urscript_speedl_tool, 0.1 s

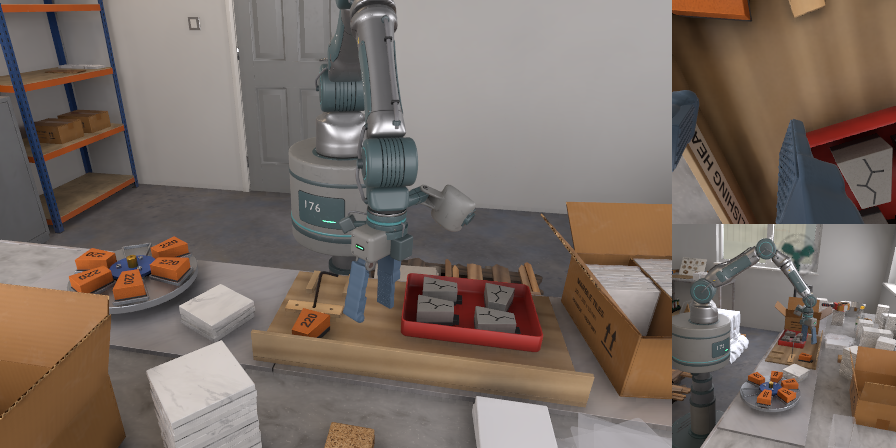R 79 465 683, 0 100 -1, 74 0 68, 62. Base. Camera 1353, 0 42 91, 100 1 0

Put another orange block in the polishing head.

speedl(in_tool([0.051, -0.115, -0.006, -0.02, 0.06, 1.73]), a=5)
rq_move(78)
set_base([0.000, 0.000, 0.00])
